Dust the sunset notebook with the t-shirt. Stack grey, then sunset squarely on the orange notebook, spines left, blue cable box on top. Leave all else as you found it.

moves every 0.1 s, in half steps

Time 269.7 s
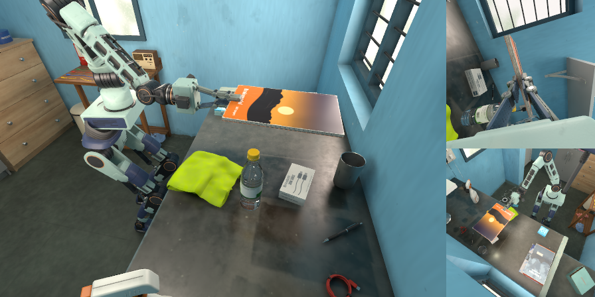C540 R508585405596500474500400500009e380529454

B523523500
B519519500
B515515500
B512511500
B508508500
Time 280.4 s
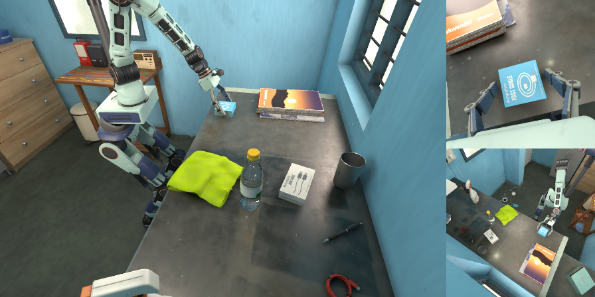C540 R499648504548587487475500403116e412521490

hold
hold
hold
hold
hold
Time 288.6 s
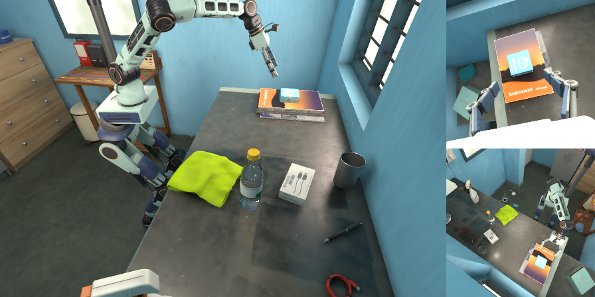C540 R557607518549587492484500401112e443542487

done
